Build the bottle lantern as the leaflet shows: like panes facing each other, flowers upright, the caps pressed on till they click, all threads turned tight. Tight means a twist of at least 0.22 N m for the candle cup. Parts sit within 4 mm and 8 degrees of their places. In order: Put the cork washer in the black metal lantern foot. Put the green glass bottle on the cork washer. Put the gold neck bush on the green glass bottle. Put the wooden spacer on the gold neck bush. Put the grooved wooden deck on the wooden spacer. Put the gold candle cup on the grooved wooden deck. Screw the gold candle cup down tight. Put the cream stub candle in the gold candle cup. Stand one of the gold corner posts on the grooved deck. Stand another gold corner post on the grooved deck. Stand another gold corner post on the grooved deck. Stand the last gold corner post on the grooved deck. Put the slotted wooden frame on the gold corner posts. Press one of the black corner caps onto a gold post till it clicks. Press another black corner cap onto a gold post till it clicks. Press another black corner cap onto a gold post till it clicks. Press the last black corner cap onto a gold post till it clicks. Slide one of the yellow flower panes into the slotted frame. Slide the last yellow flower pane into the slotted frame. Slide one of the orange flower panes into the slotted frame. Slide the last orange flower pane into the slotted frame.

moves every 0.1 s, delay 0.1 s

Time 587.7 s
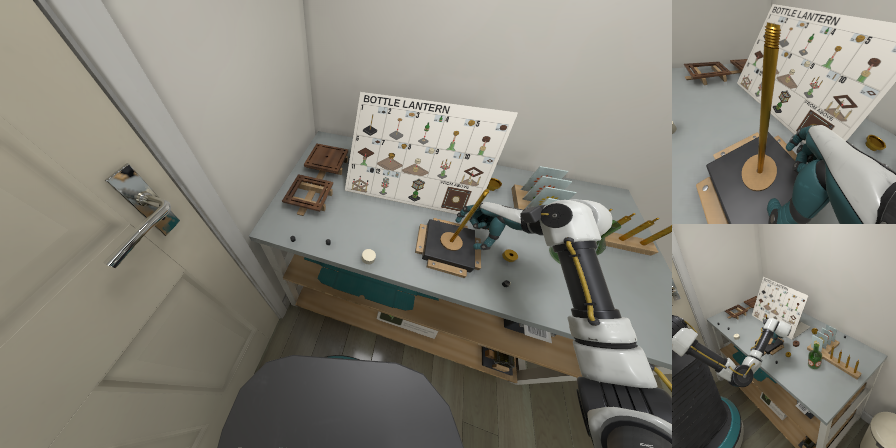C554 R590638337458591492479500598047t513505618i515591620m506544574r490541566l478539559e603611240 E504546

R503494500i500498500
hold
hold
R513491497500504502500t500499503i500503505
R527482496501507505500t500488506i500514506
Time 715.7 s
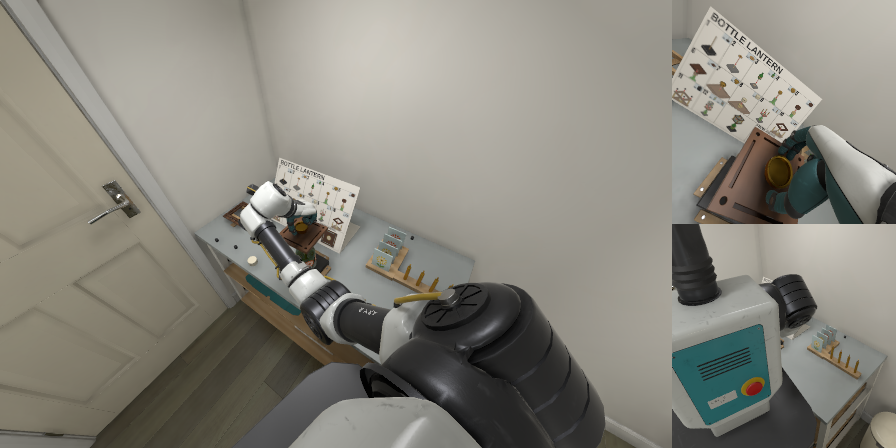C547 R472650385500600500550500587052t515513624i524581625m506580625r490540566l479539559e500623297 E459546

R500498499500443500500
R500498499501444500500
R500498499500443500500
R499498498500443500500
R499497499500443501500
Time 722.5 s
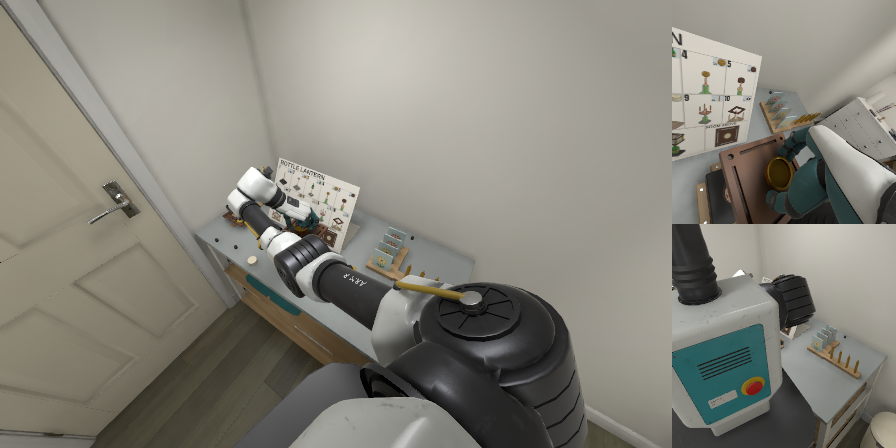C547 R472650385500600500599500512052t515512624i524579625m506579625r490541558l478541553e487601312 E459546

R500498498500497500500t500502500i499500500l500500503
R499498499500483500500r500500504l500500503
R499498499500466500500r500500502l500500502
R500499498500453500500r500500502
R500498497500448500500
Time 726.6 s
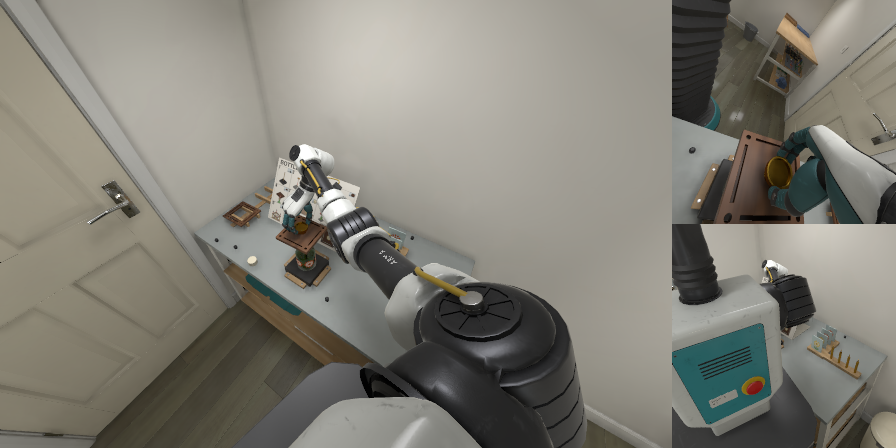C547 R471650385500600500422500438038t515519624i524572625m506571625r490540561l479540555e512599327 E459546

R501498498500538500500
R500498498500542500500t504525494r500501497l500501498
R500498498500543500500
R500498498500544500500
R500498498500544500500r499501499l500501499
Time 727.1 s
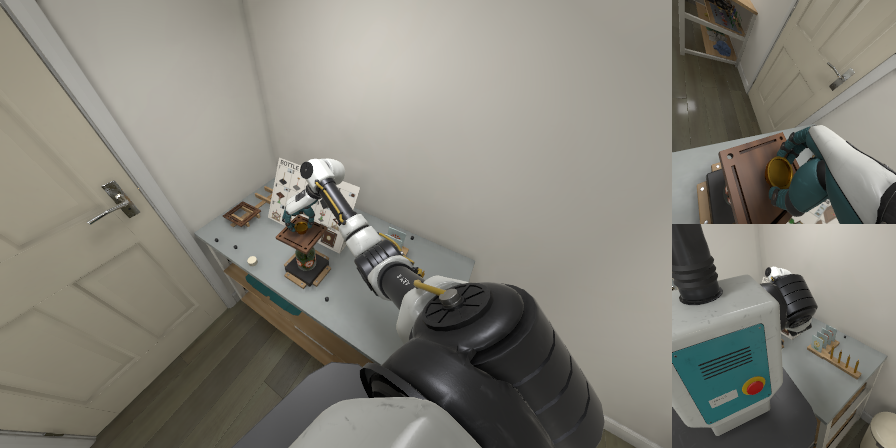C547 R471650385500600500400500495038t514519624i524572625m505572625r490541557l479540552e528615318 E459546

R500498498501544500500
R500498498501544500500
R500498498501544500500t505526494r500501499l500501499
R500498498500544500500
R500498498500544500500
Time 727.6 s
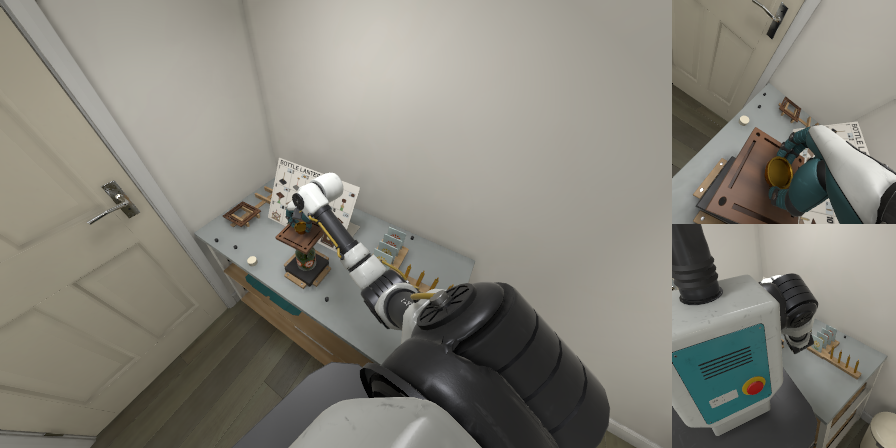C547 R471650385500600500422500562038t514519624i524572625m505572625r490542556l478542551e529626305 E459546

R500498497500544499500
R499498497500544499500
R499498498500544499500
R499498498500544499500
R499498498500544499500
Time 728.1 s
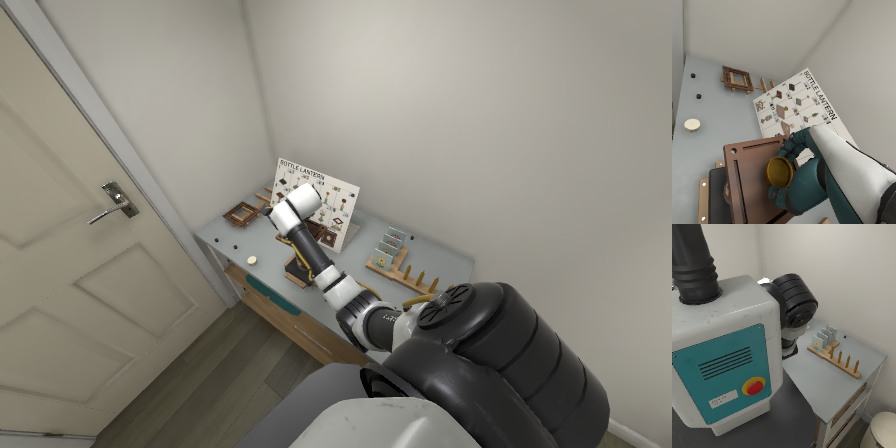C547 R472650385500600500482500598038t515519624i524573625m505572625r490542556l478542551e515629296 E459546

R499498498500544499500
R499498498500543499500
R499498498500544499500
R499498498500544499500
R499498499500544499500
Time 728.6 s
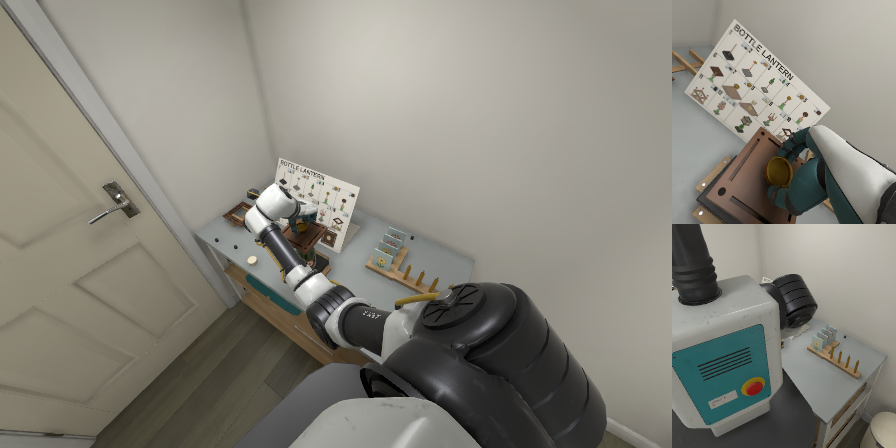C547 R472651385500600500551500586038t515519624i524573625m505572625r490542556l478542551e500623297 E459546

R499498499499544500500
R499498499499544500500
R499498499500544500500
R499498499500537499500
R500498499500521499500
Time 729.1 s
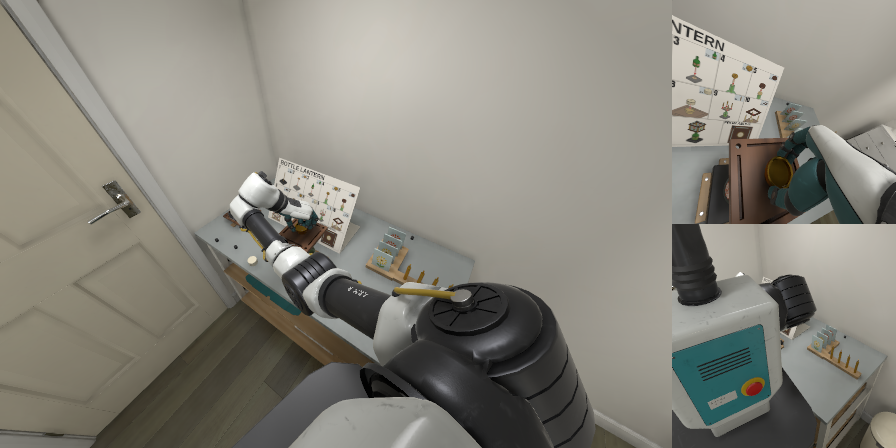C547 R472651385500600500596500530038t515519624i524572625m505572625r490542556l478542551e489607309 E459546

hold
hold
hold
Rt502514497i498492498m501493498
Rt500501500i500499500m500499500
Rt500498500i500502500m500502500
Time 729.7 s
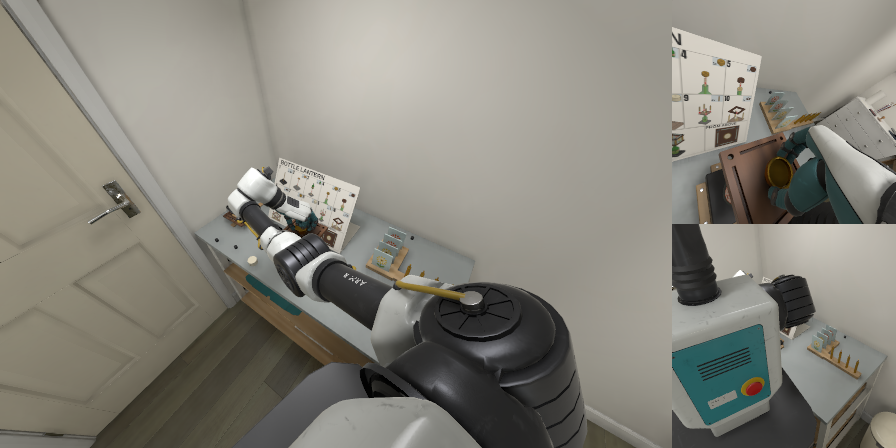C547 R472651385500600500599500511039t514518624i524572625m506572625r490542556l478542551e487601312 E459546

Rt500497500i501504500m499504500
Rt501495500i500508500m500508500r500499502l500499501
Ri500506500r500499504l500499503
Rt501498500m501504500l500499504
Rr500499506l501498506
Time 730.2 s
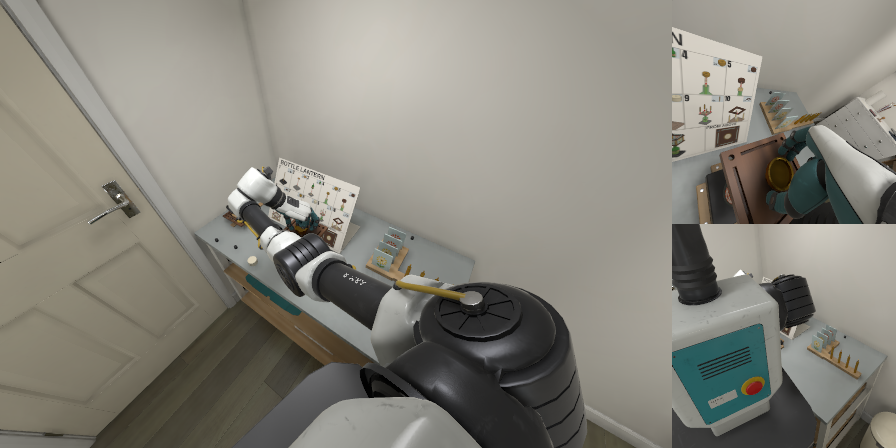C547 R472651385500600500599500512053t515512625i524580625m505580625r490541559l478541553e487601312 E459546

R500498498500493500500t500501500
R499498498500477500500r500499505l500500502
R499499498500462500500r500500502l500500502
R500498498500452500500r500500502
R501498498500447500500l501499502
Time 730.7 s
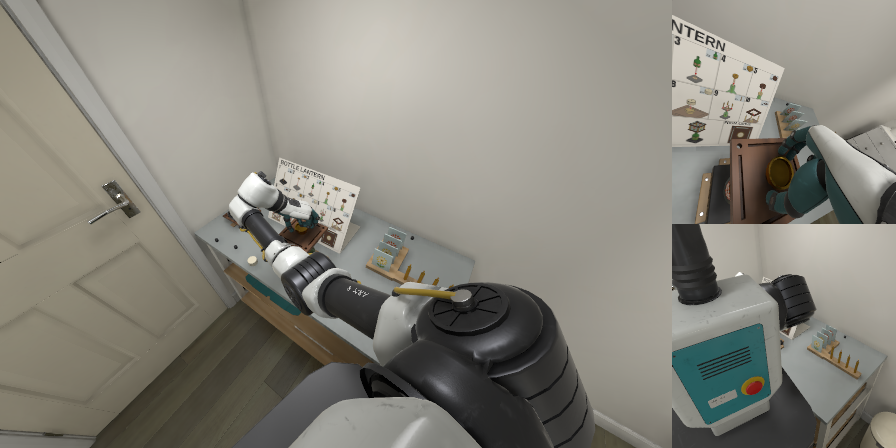C547 R472651385500600500590500543052t515513624i524580625m506580625r490540565l478540558e490609307 E459546

R501498498500444500500i499500500
R500498498500443500500
R500498499500443500500
R500498499500443500500
R500498499501443500500
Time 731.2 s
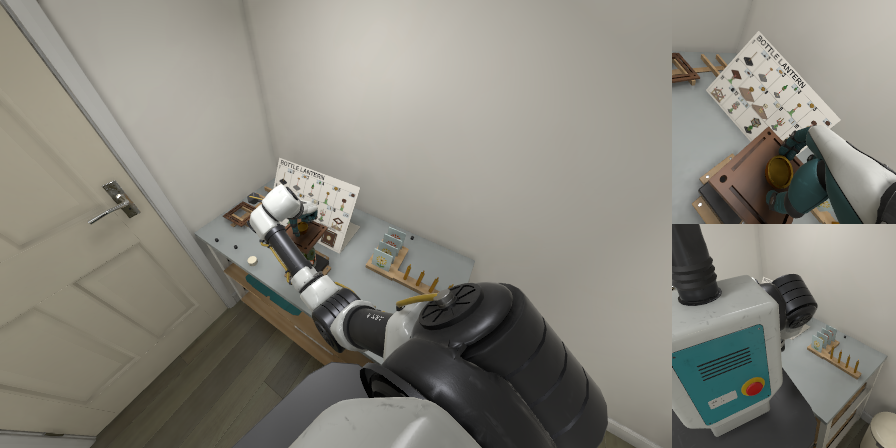C547 R472651385501600499519501598052t515513624i523580625m506580625r490540566l479539560e505626296 E459546

R499498499501444501500
R499498498500444501500
R500498498499444500500
R500498498499443500500
R500499499499443500500
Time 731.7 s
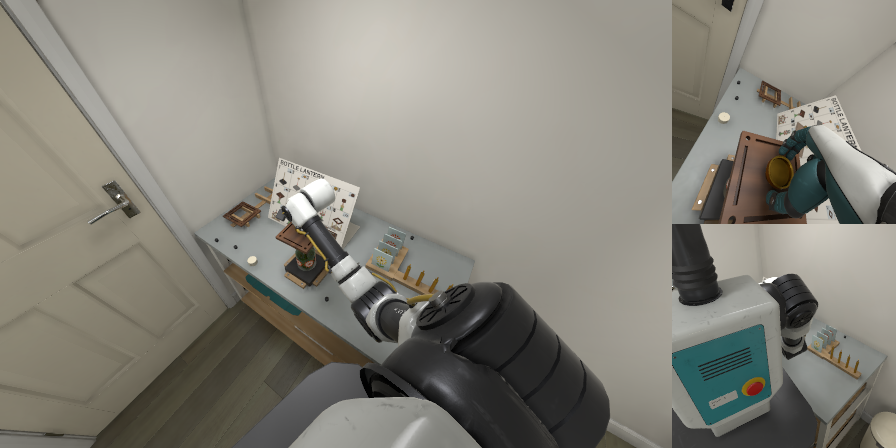C547 R471651385501600501433500574052t515513624i523580625m506580625r490540566l479539560e525628301 E459546

R500498499499443501500
R500497499499443501500
R500497499499443501500
R500497499499444500500
R499497499499451500500
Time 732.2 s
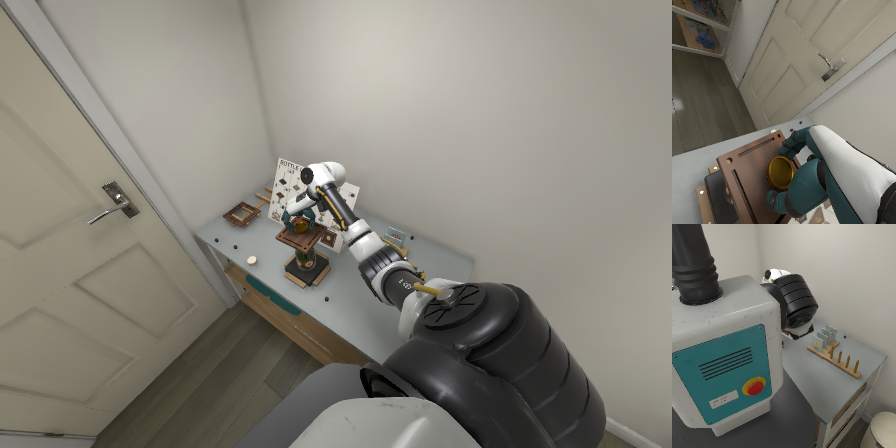C547 R471651385500600501401500490052t515513624i523580625m506580625r490540566l479539560e528616317 E459546

R499497498500459501500
R500498498500465500500
R501498498500473500500
R500497498500485500500
hold
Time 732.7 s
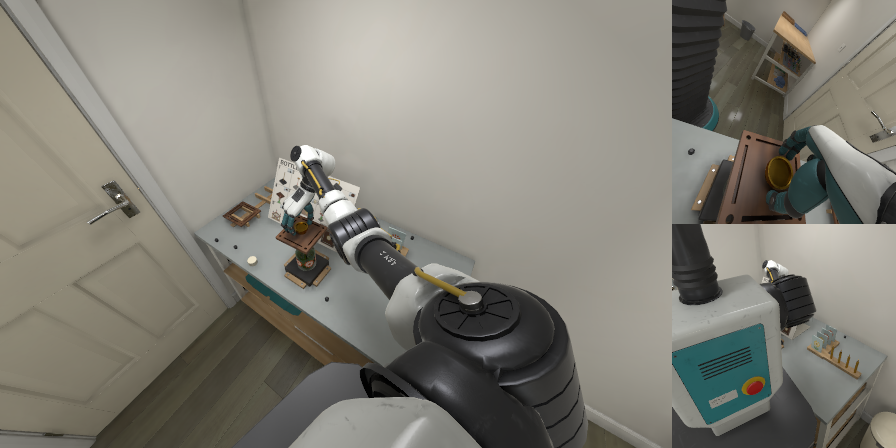C547 R471651385500600500424500435052t515513624i523580625m506580625r490540566l479539560e512598328 E459546

hold
hold
Rt500505500i500495500m500495500
hold
Rt500505500i500495500m500495500
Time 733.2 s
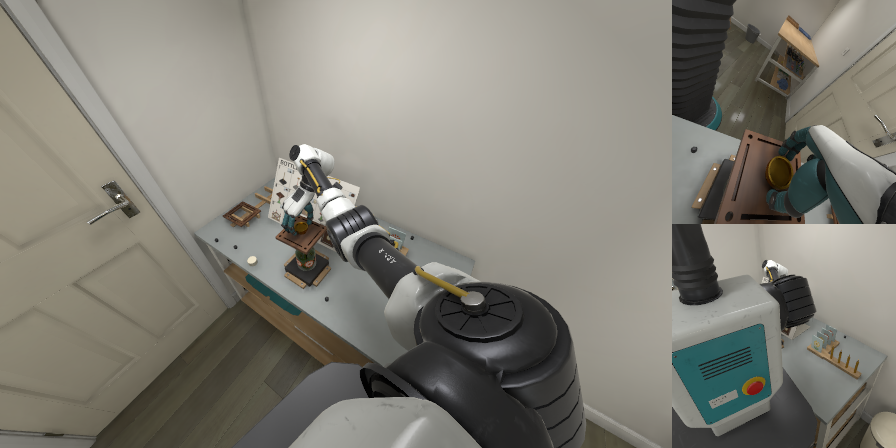C547 R471651385500600500425500434047t515515625i523578625m506578625r490540566l479539560e510596328 E459546

Rt500504500i500495500m500495500
Rt500500499m500495500
Rt500501500i501500500m500499500
Rt501511498i500496499m500496498r500500499l500500499
Rt501521496i499492498m500492497r500500497l500500497
Rt502527493i498488497m500489496l501500497
Rt502525494r500500497
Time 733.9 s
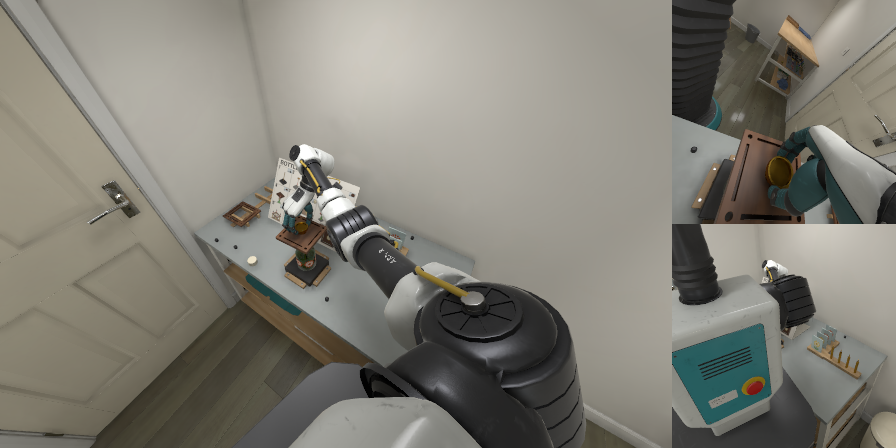C547 R471651385500600500425500434039t515519624i524573625m506573625r490540564l479539558e510596328 E459546

R500498498500506500500t502526494i499487498m500487497r500500497l501501497
R500498498500518500500
R500498497500529500500r500500497l500500498
R500498497501536500500t502525493i498487497m500487496r500500497l500500498
R500498498500540500500
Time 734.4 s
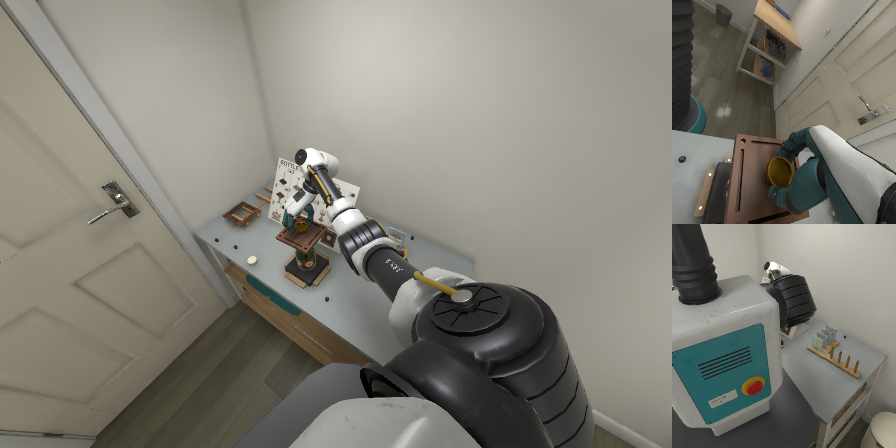C547 R472651385500600500411500455038t514520624i524573625m506573625r490540560l479540554e517604325 E459546

R500498498500542500500
R500498498500544500500t504526493r500501498l500501498
R500498498500544500500
R500498498500544500500
R500498498500544500500r499501499l500501499
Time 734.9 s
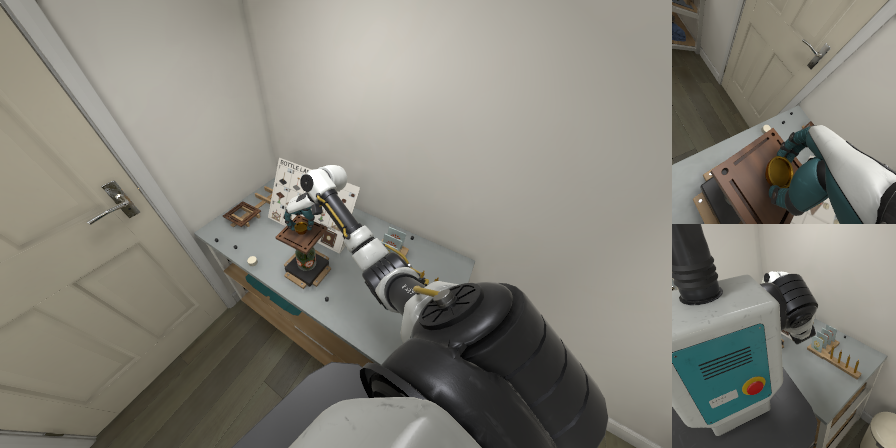C547 R471651385500600500401500517038t514520624i524573625m507573625r491541557l479541551e531619314 E459546

R500498498501544500500
R500499498500544499500
R500498498500544499500t505525493r500502499
R500499499500544499500
R500499499500544499500
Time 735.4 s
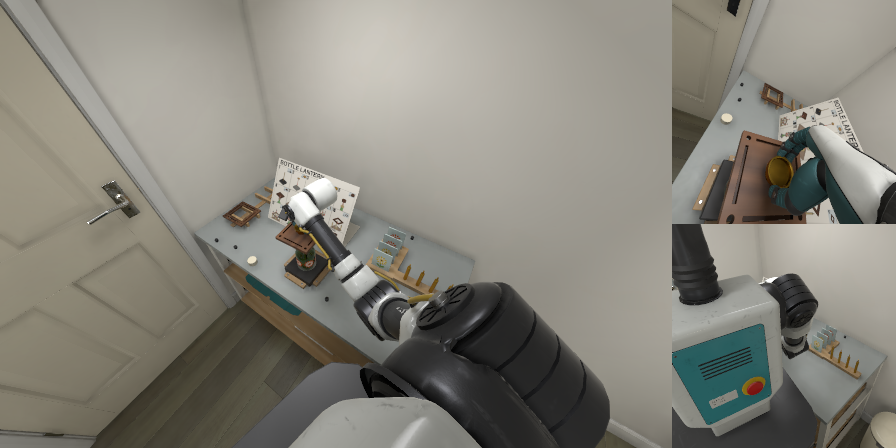C547 R472651385499600500443500582038t515520624i524573625m507573625r490543556l478542551e526628302 E459546

R500498498500544499500
R499498498500544499500
R499499499500544499500
R499499499499544499500
R499498499499544499500
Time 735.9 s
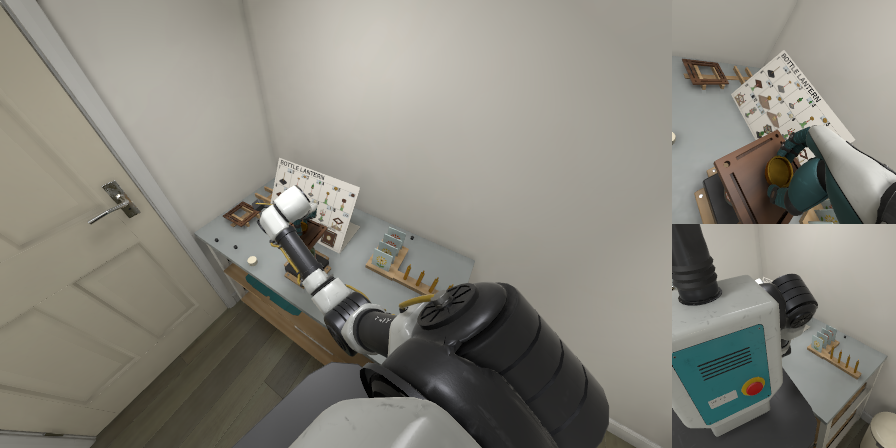C547 R472651385499600500511500599038t516520624i524573625m507573625r490543556l478542550e511628295 E459546

R499498499499544499500
R500498499500544499500
R500498499500544499500
R500498499499544499500
R500498499499544499500
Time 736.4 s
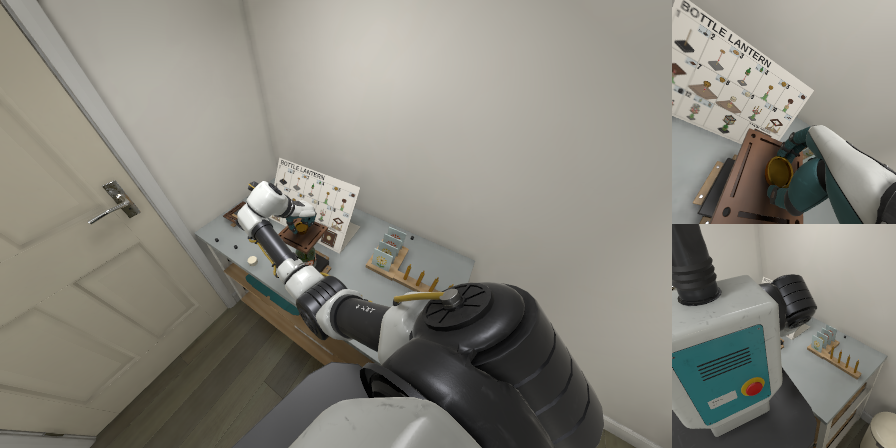C547 R472651385499600501574500568038t516519624i524572625m506572625r490543556l478542550e497620300 E459546

R500498499499544499500
R500498499499542499500
R500498499499530500500
hold
hold
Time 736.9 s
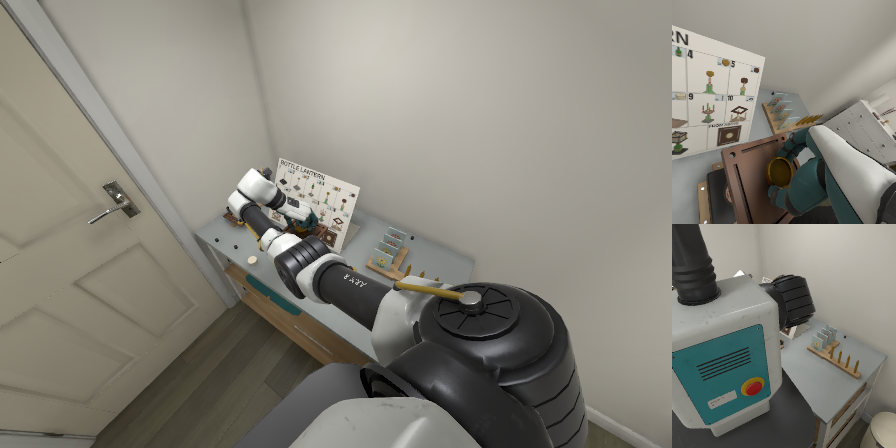C547 R472651385500600500599500513038t515520624i524572625m506573625r490543556l478542550e487602312 E459546

hold
Rt502515497i499493499m500493498
Rt500501500i500499500m500499500
Rt500498500i500502500m500502500
Rt500497500i500504500m500504500
R500498498t500494500i500507500m500507500r500499502l500499501
Rt501495500m500506500r500498504l500499503
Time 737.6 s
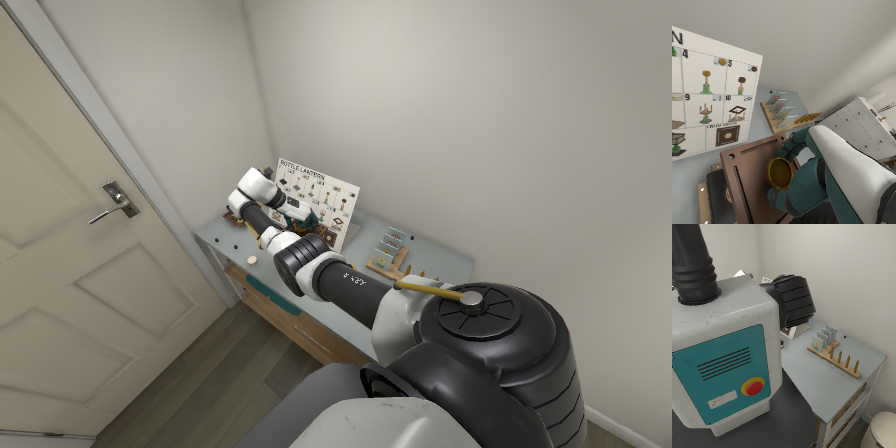C547 R472651385500600500599500512043t514516624i524574625m506575625r490543556l478542550e487601312 E459546

Rt501497500r500497505l501498506
Rt501500500m500501500r500499506
R500498498500493500500t500501500l500499502
R500498498500477500500i499500500r500501503l500500502
R500499498500462500500r500500502
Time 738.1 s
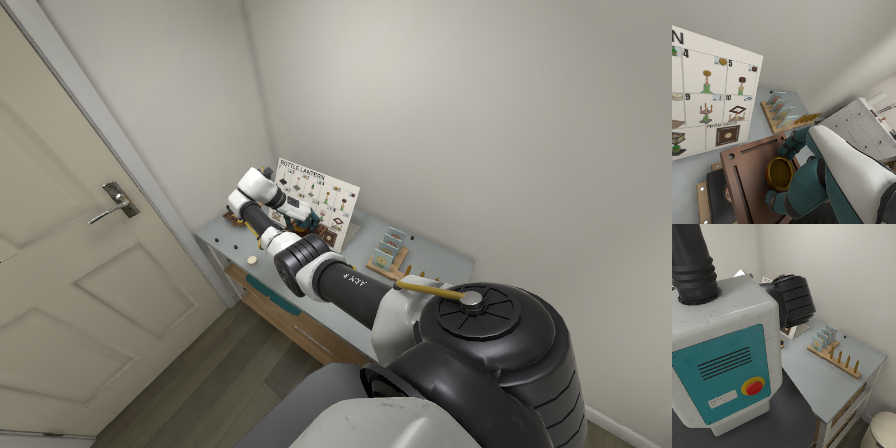C547 R472651385500600499599500514053t515513624i524580625m506581625r490541563l479539556e487602312 E459546

R500499498501452500500r500500502l501499502
R500498498501448500500l500500502
R500498498501445500500r500499501l500500502
R500497499500444500500
R500498499500443500500
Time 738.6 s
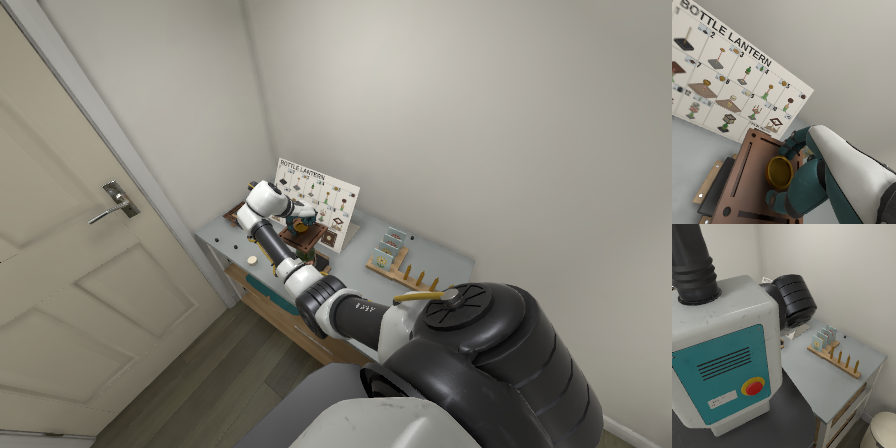C547 R472651385500600499562501579052t515513624i523580625m506581625r490541565l478539559e498621299 E459546

R500498499501443500500
R500498499501443500500
R499498499500444500500
R499498499500443500500
R499498498500443500500
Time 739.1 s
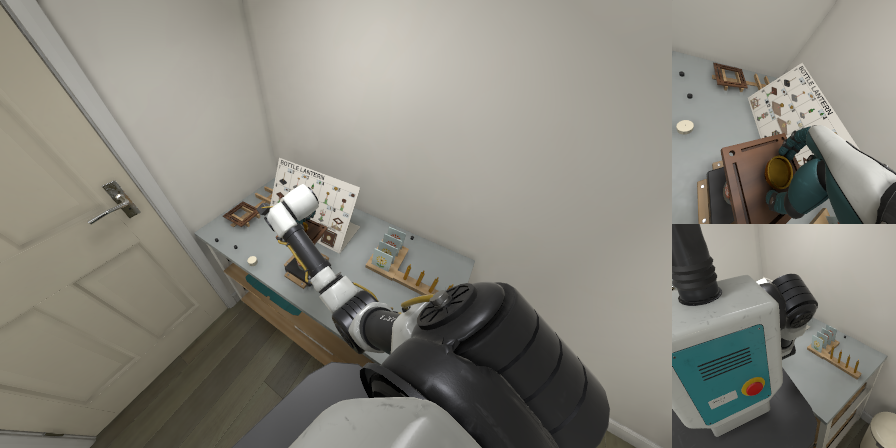C547 R472651385500600500483500598052t515513624i523580625m506581625r490540566l478539560e517629297 E459546

R500498498500444501500
R500498499499443500500
R500498499499444500500
R500497499499444500500
R500498499499444501500
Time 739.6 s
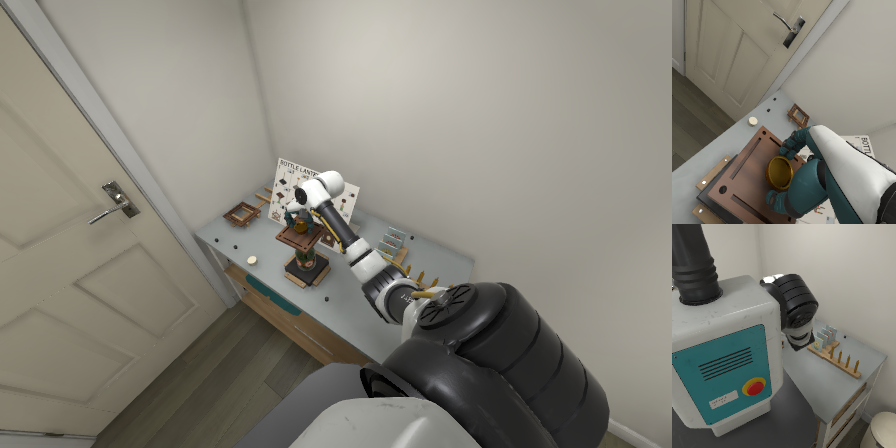C547 R471651385501600501406501535052t515513624i523580625m506581625r490540566l478539560e530622311 E459546

R500497500499444501500
R499497499499451501500
R499497498499459500500
R500498498500465500500
R500497497500473500500
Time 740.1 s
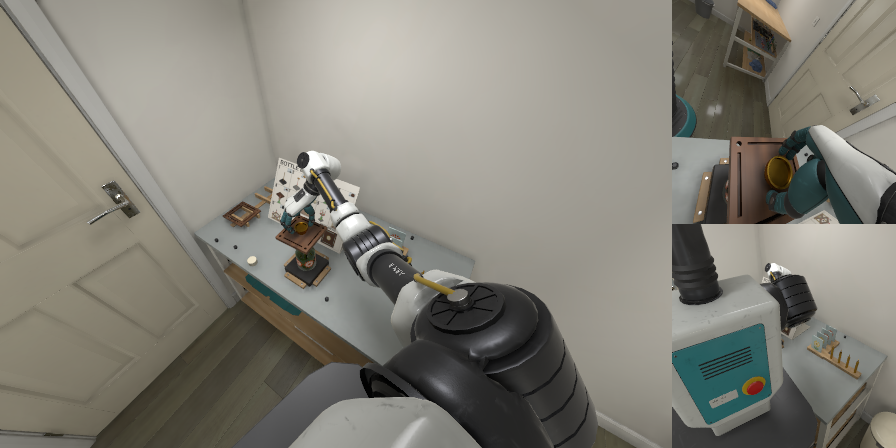C547 R471651385500600500411500454052t515513624i523580625m506581625r490540566l478539560e518605325 E459546

R501497497501484500500
hold
hold
hold
Rt500505500i500495500m500495500
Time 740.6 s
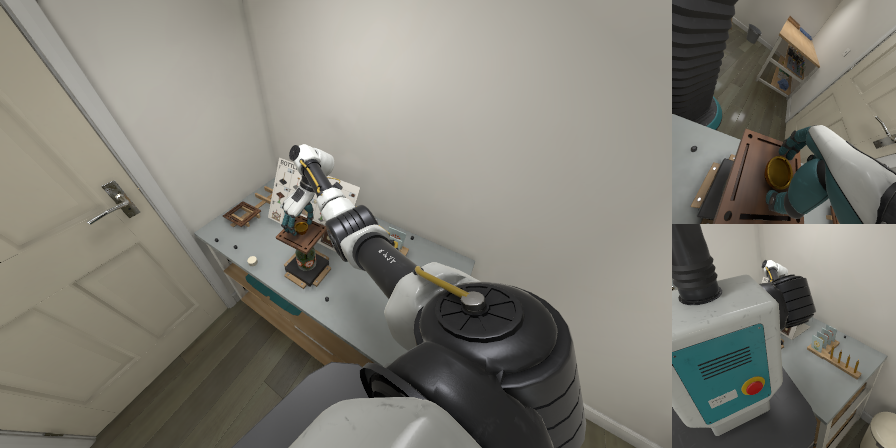C547 R471651385499600500426500433052t515513624i523580625m506581625r490540566l478539560e510596328 E459546

hold
Rt500505500i500495500m500495500
Rt500504500i500495500m500495500
Rt500504500i500499500m500495500
R500498498t500499500i500501500m500498500
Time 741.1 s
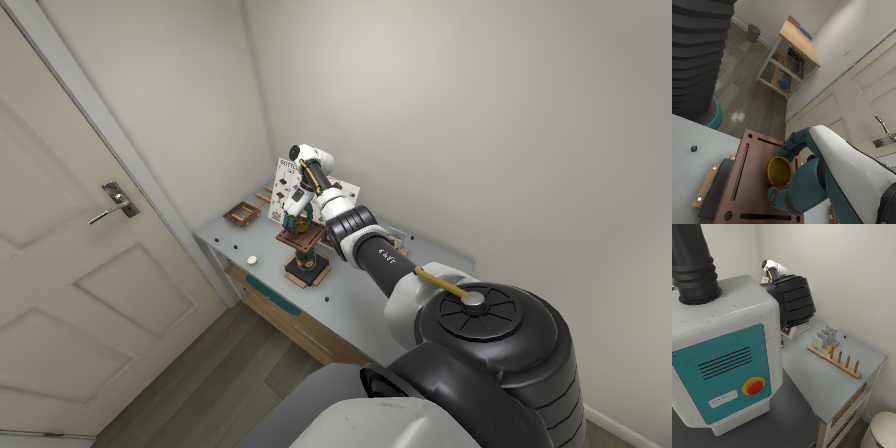C547 R471651385500600500425500433041t515518625i524575625m506574626r490540566l478539560e510596328 E459546

Rt500508499i500496500m500497499l501500499
Rt501518496i499490498m500492497r500500497l501500497
R500498498500502500500t502527493i499487497m499488496
R500498498500511500500t502523495i499489498m499489497r500500497l501500497
R500498498500522500500i499488498m500489497r500500497l501500497
R500498498500531500500t502523495m500488497
R500498498500537500500t502524494i499487497m500488496r500500497l500500498
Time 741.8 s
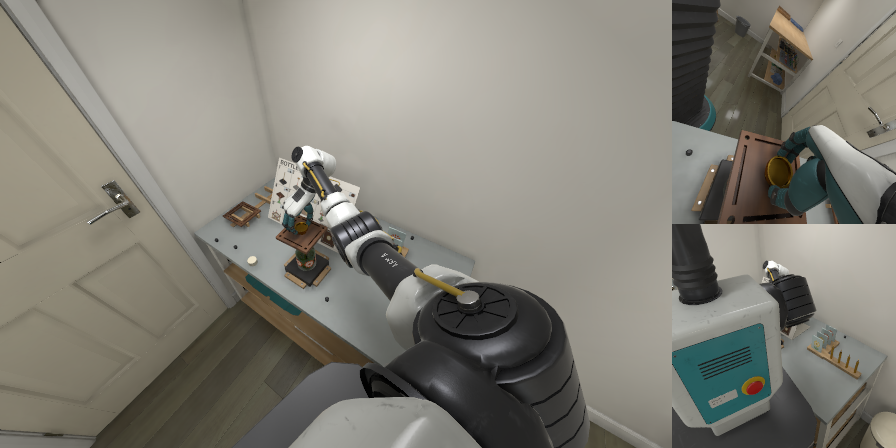C547 R471651385500600500417500444038t515520624i524574625m506573625r490540562l479539556e515602326 E459546

R500498498500541500500t503526493m499487496r500500497l500500498
R500498498500544500500i498487497
R500498498500544500500r500501498l500501498
R500498498500543500500
R500498498500543500500
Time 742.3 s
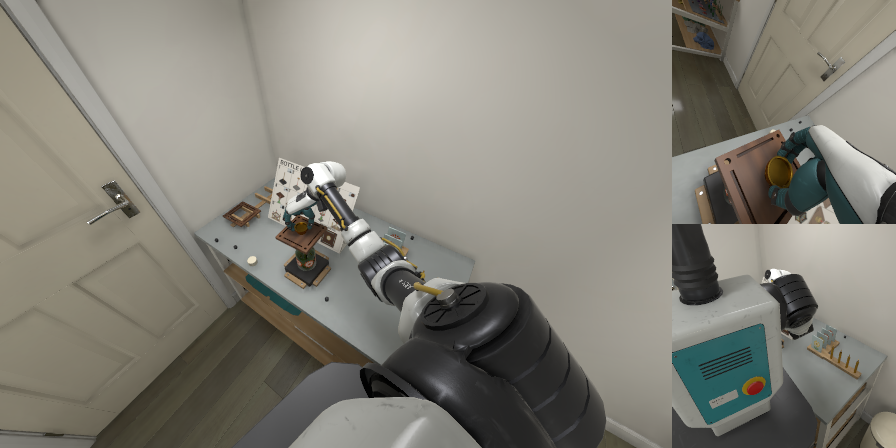C547 R471651385500600500400500507038t514520624i524573625m506573625r491540558l479539553e529617316 E459546

R500498498500544500500t504526493r499501499l500501499
R499498498500544500500
R499498498501544500500
R499498498500543500500r500502499l500501499
R499498499500543499500
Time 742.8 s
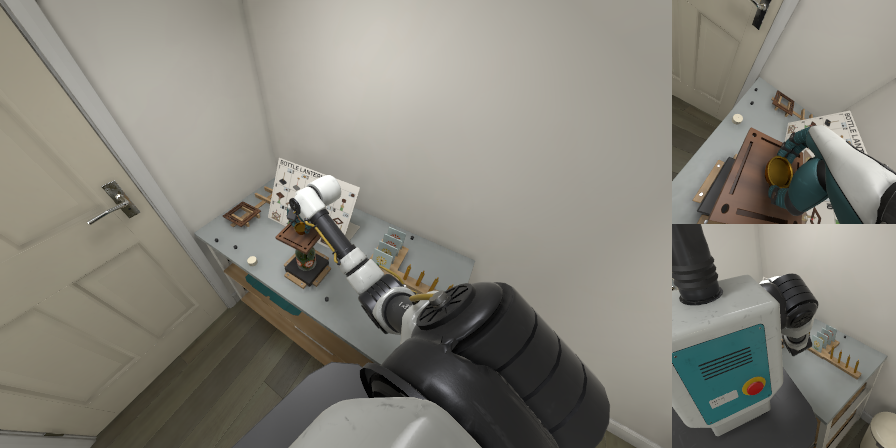C547 R471651385500600500430500571038t515520624i523573625m506573625r490541557l478541551e528627303 E459546

R499498499500544499500
R499498499500544499500
R499498499500544499500
R499498499500544499500
R499498499500544499500
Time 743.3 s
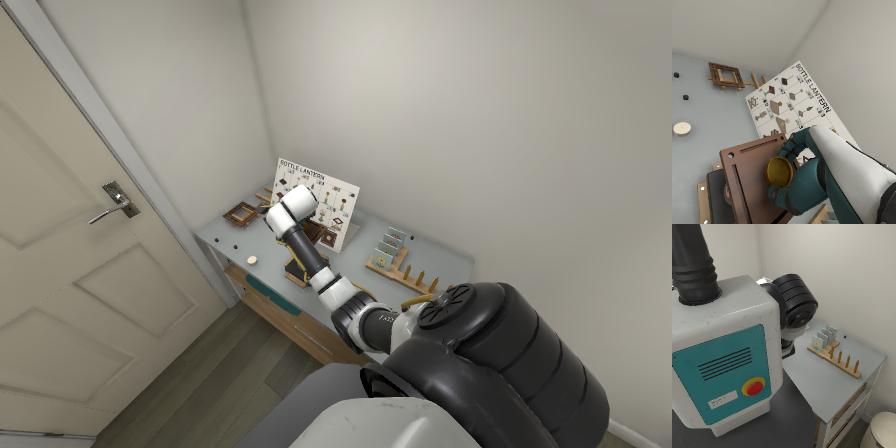C547 R472651385500600500493500600038t515520624i523573625m506572625r490543556l478542550e513629296 E459546

R499498499500544499500
R499498499500544499500
R499498499500544499500
R499498500499544500500
R499498500499544500500
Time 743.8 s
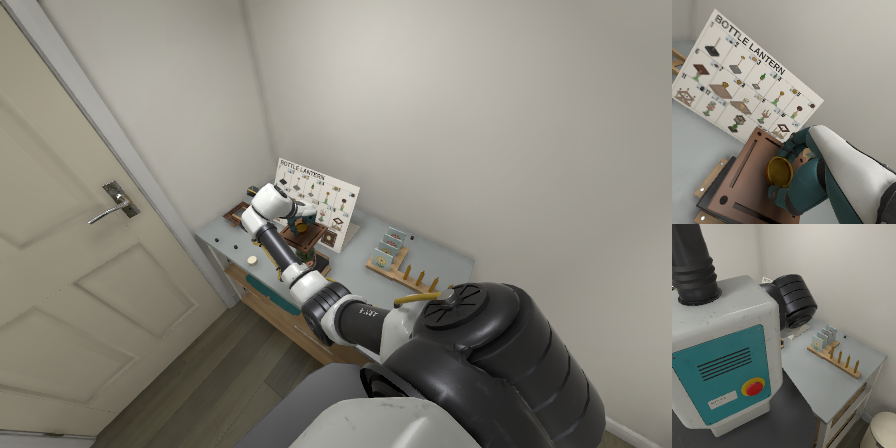C547 R472651385500600500561500579038t515519624i523573625m506572625r490543556l478542550e498621299 E459546

R499498500499544500500
R500498499499544499500
R500498499499539499500
R500498499499525499500
hold
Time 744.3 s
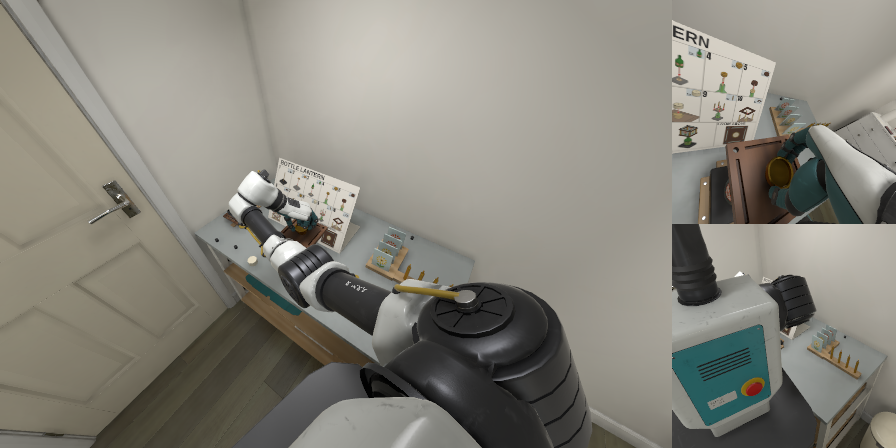C547 R472651386500600500598500521038t513519624i523573625m505572625r490543556l478542550e488604311 E459546

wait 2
Rt504518497i499491499m500492498
Rt501504500i500498500m500498500
Rt500498500i500501500m500501500
R500498499t500497500i500504500m500504500
Rt500494500i500507500m500507500r500500501l500500501
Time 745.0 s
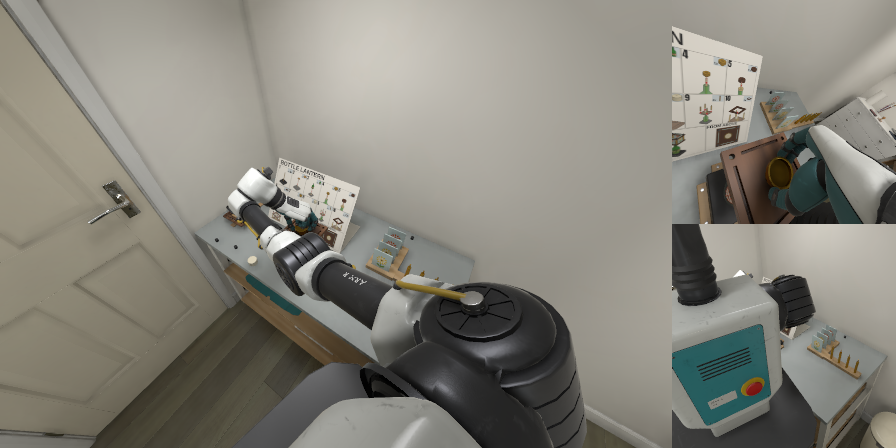C547 R472651386500600500599500512041t513518625i523574626m505573626r490543556l478542550e486600313 E459546

Rt501495500m501507500r500500503l500498503
R500497497500500500500t502497500i500503500m501504500r500499504l501497504
Rt502500500r500498507l500499504
R500498498500495500500r500499504l501500503
R500499499500480500500r500501503l500500502
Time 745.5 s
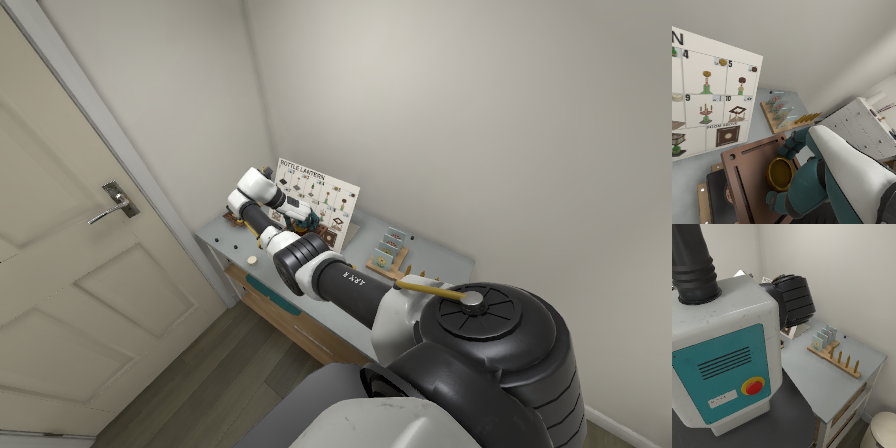C547 R472651385500600500599500512053t515512624i523580626m506581626r490541561l478539554e487601312 E459546

R500499498500465500500r500500502l500500502
R500499497500453500500l500500502
R500497498500448500500
R500498498500444500500r500499501l501500502
R500498499500444500500r500499501
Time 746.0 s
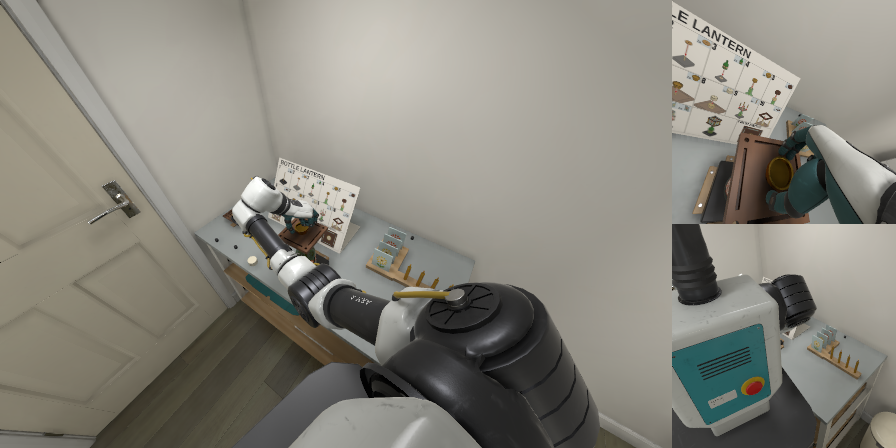C547 R472651385500600499578501563052t515513624i523580626m506581626r490541564l478540558e494616302 E459546

R500498499501443500500r500500501
R500498499501443500500r500500501l500499501
R500498499501443500500
R500498499500444500500
R500498499500443500500
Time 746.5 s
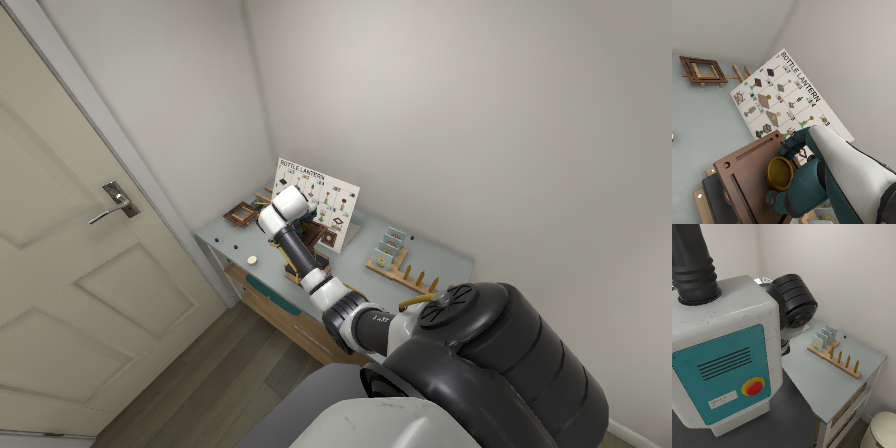C547 R472651385501600500495500600052t515513624i523580626m506581626r490540566l479539560e512628296 E459546

R500498498499443500500
R500498498499444501500
R500498499499443501500
R500498499499444501500
R500497499499443500500
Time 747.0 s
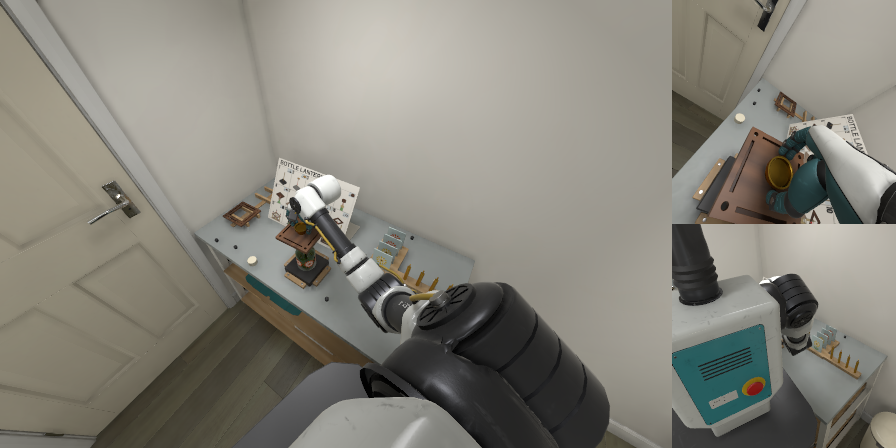C547 R471651385501600500417500555052t515513624i523580626m506581626r490540566l479539560e530625307 E459546

R500497499499443500500
R500497499499443501500
R500497499499450501500
R500497498500459501500
R500497498500466500500
